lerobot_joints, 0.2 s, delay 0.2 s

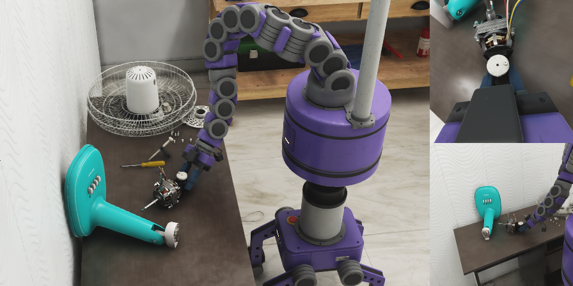R joints -4 23 28 31 -54 -12 -42, 527 96 29, 56 46 -69, 64 -77 0, 33. Torso joints 127. Base. Camera 625 1702 1500, -10 -77 -63, -99 12 0
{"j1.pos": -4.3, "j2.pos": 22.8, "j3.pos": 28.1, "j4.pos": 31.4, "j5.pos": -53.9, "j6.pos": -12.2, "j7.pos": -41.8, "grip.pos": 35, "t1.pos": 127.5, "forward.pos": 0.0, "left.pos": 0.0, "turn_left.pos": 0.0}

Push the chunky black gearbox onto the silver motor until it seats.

{"j1.pos": -5.0, "j2.pos": 22.8, "j3.pos": 28.1, "j4.pos": 31.3, "j5.pos": -54.0, "j6.pos": -12.2, "j7.pos": -41.0, "grip.pos": 2, "t1.pos": 127.5, "forward.pos": 0.0, "left.pos": 0.0, "turn_left.pos": 0.0}
